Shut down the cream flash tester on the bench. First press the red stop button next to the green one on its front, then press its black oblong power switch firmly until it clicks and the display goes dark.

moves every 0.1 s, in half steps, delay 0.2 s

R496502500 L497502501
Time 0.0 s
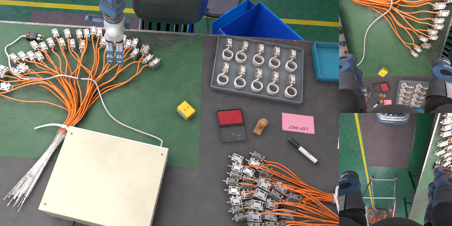C565 R402716548500600500495500400114t500428616i515570617m485570617e458646594 L469730419499600500505500600115t500572616i515429617m485429617e501636475

hold
R496502499
L496506494498498499500
L493512484494494500500
L493524469489486502500
L493536452483480504500
L494546438476474506500
L498556428471470508500
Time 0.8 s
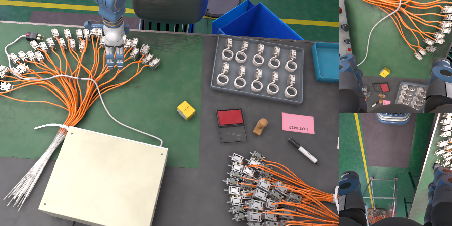C565 R402717548500600500495500400114t500428616i515570617m485570617e458646594 L468735413498600492495508600115t500572616i515429617m485429617e497638473

L505562427470466512500
L512566430470464516500
L518566436469464518500
L523566442470466521500
L528564451472468521500
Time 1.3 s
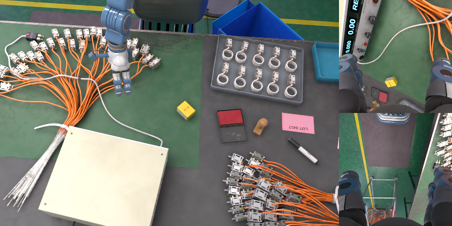C565 R402717548500600500495500400114t500428616i515570617m485570617e458646594 L471751393493593464462531587115t500572616i515429617m485429617e485645464

L533556459475470520500
L533552466479474522500e564532446
L537554465477472525500
L542560463475470531500
L551564462475470535500
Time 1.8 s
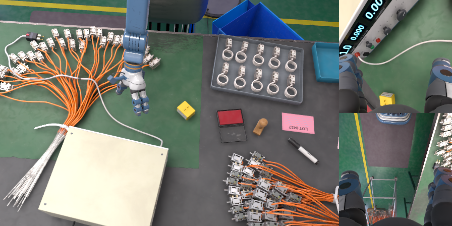C565 R403716548500600500495500400114t500428616i515570617m485570617e458646594 L481767381488580442434537565115t500572616i515429617m485429617e491656449

L553564463477470538500
L552560467477472538500
L549554468477474536500
L547548469478474534500
L541544471481478531500
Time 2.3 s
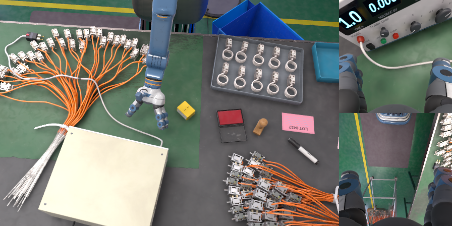C565 R402717548500600500495500400114t500428616i515570617m485570617e458646594 L496783371482560422409520536115t500572616i515429617m485429617e507676434

L534536474483482528500
L525526480485486522500
L515518484490490515500
L506512490494494509500
hold
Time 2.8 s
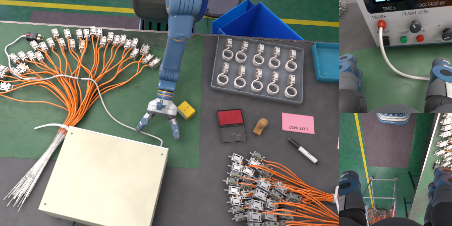C565 R403717548500600500495500400114t500428616i515570617m485570617e458646594 L505791364483544412402501519115t500572616i515429617m485429617e517692429

L500504500
L497504501500500500500
hold
L498502499
hold
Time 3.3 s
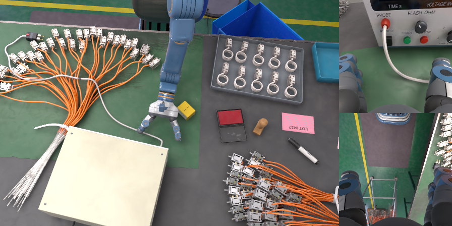C565 R402717548500600500495500400114t500428616i515570617m485570617e458646594 L505792364483543411402500518115t500572616i515429617m485429617e517693429

hold
L496504500
hold
L496502499
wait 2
L497506490
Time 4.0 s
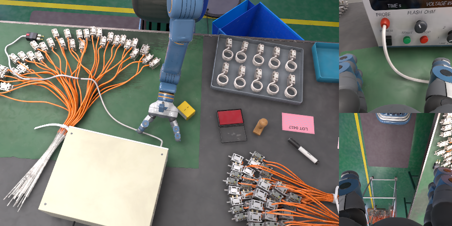C565 R402717548500600500495500400114t500428616i515570617m485570617e458646594 L505792364483543411402500518115t500572616i515429617m485429617e517693429

L498508478
L496510466
L493512457500498500500
L491510456
L491506462
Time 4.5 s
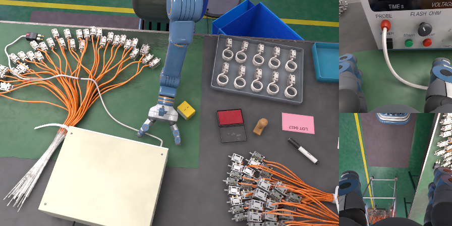C565 R402717548500600500495500400114t500428616i515570617m485570617e458646594 L505793358484543411402500518115t500572616i515429617m485429617e516697428

L493504469
L493502474
L493502480
L493502484
L494502489
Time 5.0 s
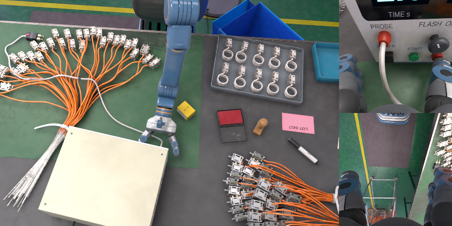C565 R402717548500600500495500400114t500428616i515570617m485570617e458646594 L503794349484543411402500518115t500572616i515429617m485429617e515700427

hold
hold
L497498507t500498501
L503494525
L517492545498498499500
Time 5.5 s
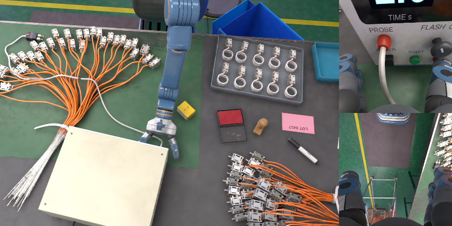C565 R403717549500600500495500400114t500428616i515570617m485570617e458646594 L503794348483543412402500519115t500573615i515429617m485429617e515700427

L531490559500502500500
L546486559500504500500t500501500
L560486549500506500500
L573492528500506500500e547486516
L578496505500506500500e539502511
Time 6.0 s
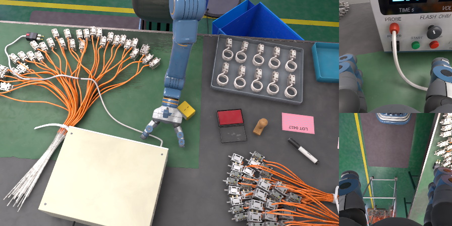C565 R402717548500600500495500400114t500428616i515570617m485570617e458646594 L512791361482543412402500520115t500571616i515429617m485429617e522692430

L569506473500506500500
L551514447500506500500
L520520437
L489520440
L471514452
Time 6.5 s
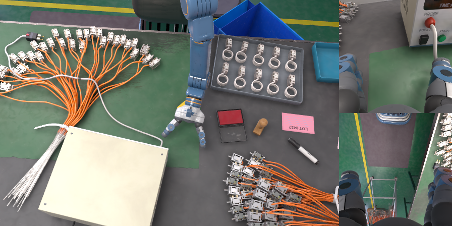C565 R403716548500600500495500400114t500428616i515570617m485570617e458646594 L530792355476543413403500526115t500572616i515429617m485429617e528698431

L468510466
L474506473
L483502476
L489502479
L490502481
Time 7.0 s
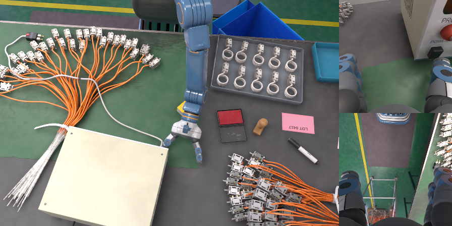C565 R402717548500600500495500400114t500428616i515570617m485570617e458646594 L524794344476543413403500526115t500572616i515429617m485429617e525704429

hold
L493500491
hold
Lt500498501
L491500494
